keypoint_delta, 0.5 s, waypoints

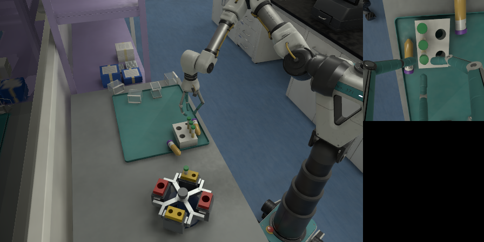R 47 896 1076, 0 100 0, -96 0 28, 32, tips 0 -22 199, 19 11 199, -20 11 199. Base. Camera 1054, 1 66 75, 100 -1 0

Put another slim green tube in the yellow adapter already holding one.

R499538498495499500504499498t500501500i500501500m501500500 B500500500
